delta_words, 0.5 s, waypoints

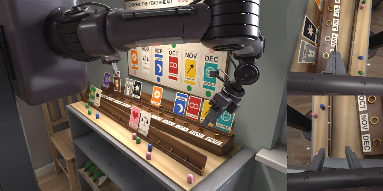R 222 353 656, -41 89 19, 70 18 70, 45. L -168 312 1194, 32 84 -43, -70 -9 -71, 0. Base. Camera 1428, -1 36 93, 100 2 0

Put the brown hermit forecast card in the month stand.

R left 1 up 1 away 2 tipaway 0 L left 1 down 1 away 2 tipaway 0 B505619499
